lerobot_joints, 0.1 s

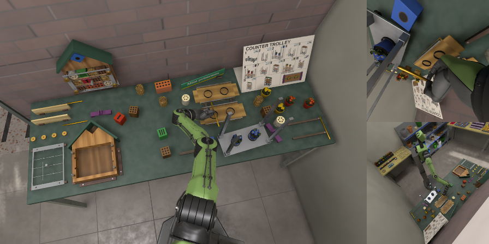R joints -3 51 45 -87 -47, 84 -727 157, -83 -52 19, -5 -27 -96, 0, tips 17 38 105, 19 53 108, 6 44 66, -10 36 62. Torso joints 802. Base. Camera 96 -130 1381, 11 -37 -92, -96 -27 -1
{"j1.pos": -2.8, "j2.pos": 51.4, "j3.pos": 44.5, "j4.pos": -86.9, "j5.pos": -47.3, "grip.pos": 0, "thumb_x.pos": 16.8, "thumb_y.pos": 38.1, "thumb_z.pos": 104.7, "index_x.pos": 19.2, "index_y.pos": 53.2, "index_z.pos": 107.5, "middle_x.pos": 6.5, "middle_y.pos": 44.0, "middle_z.pos": 66.3, "ring_x.pos": -9.5, "ring_y.pos": 35.8, "ring_z.pos": 61.6, "t1.pos": 802.3, "forward.pos": 0.0, "left.pos": 0.0, "turn_left.pos": 0.0}

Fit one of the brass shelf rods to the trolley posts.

{"j1.pos": -4.2, "j2.pos": 51.1, "j3.pos": 44.6, "j4.pos": -85.9, "j5.pos": -49.2, "grip.pos": 0, "thumb_x.pos": 20.5, "thumb_y.pos": 56.7, "thumb_z.pos": 92.7, "index_x.pos": 23.3, "index_y.pos": 34.4, "index_z.pos": 93.3, "middle_x.pos": 6.4, "middle_y.pos": 44.0, "middle_z.pos": 66.2, "ring_x.pos": -9.6, "ring_y.pos": 36.1, "ring_z.pos": 61.1, "t1.pos": 802.3, "forward.pos": 0.0, "left.pos": 0.0, "turn_left.pos": 0.0}
